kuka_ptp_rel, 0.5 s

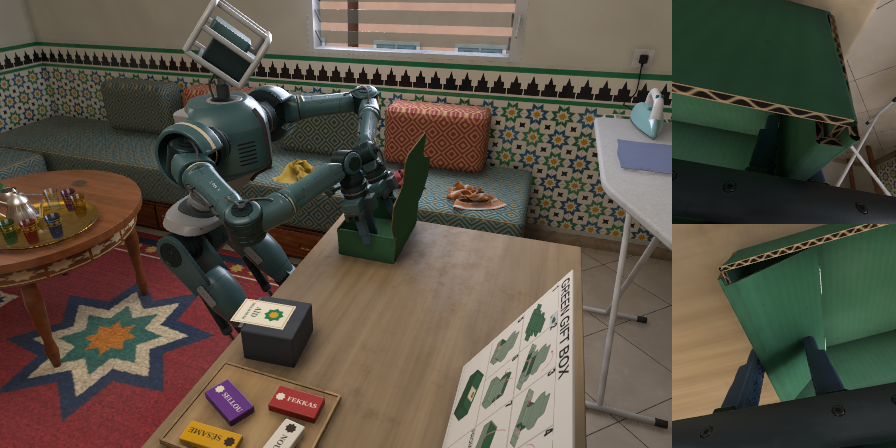R joints 75 33 -71 102 -114 93 -116, 508 -107 66, 29 6 -96, -1 100 6, 40. L joints 96 34 -108 108 60 -69 83, 517 112 25, 49 0 -87, 0 100 0, 14. Torso joints 288. Base. Camera 893 -1221 725, -35 81 -47, 92 39 -2

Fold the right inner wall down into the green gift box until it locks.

R: PTP_REL {A1 -2.34, A2 1.67, A3 -5.77, A4 6.68, A5 -16.41, A6 -3.41, A7 7.49}
R: GRIP(31.8)
L: PTP_REL {A1 -0.07, A2 0.16, A3 0.00, A4 0.22, A5 -0.26, A6 0.12, A7 0.22}
L: GRIP(13.4)
